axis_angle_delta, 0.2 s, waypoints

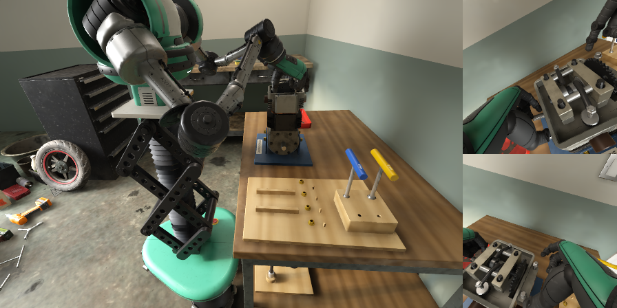R 433 21 1042, 1 42 -91, 100 -3 0, 60, tips 15 -4 124, 16 98 125, 6 43 74, -10 41 65, -22 39 60. L 428 184 980, -2 -23 -97, -100 4 1, 21, tips 15 -22 124, 15 -73 125, 6 -43 74, -10 -40 66, -21 -39 60. Base. Camera 313 -736 1242, -11 85 -51, 99 9 -6

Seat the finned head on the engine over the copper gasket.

right position: 1.6 0.3 0.8; rotation: -0.96 0.14 -0.24 4.3; gripper: 6.0; thumb: 0.0 -0.1 0.0; index: 0.0 0.0 0.0; middle: 0.0 0.0 0.0; ring: 0.0 0.0 0.0; little: 0.1 0.0 -0.1
left position: 0.0 0.0 0.0; gripper: 2.2; thumb: 0.0 0.0 0.0; index: 0.0 0.1 0.0; middle: 0.0 0.0 -0.1; ring: 0.0 0.0 -0.1; little: 0.0 0.0 0.0
base: 0.0 0.0 0.0
